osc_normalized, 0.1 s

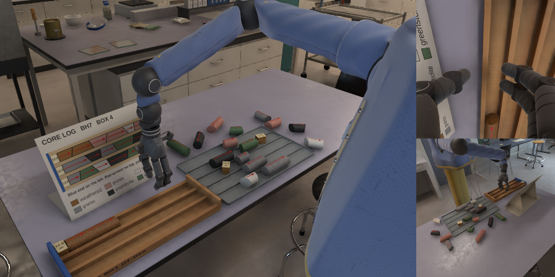R 750 -125 110, 1 0 -100, -93 36 -1, 47, tips 0 -35 176, 15 34 178, -15 35 178. Base. Camera 102 650 857, 42 -75 -51, -87 -49 0

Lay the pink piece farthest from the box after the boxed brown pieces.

[-0.042, -0.175, 0.001, 0.000, 0.000, 0.000, 0.37, 0.000, 0.000, 0.000, 0.000, 0.000, 0.000, 0.000, 0.000, 0.000, 0.000, 0.000, 0.000]
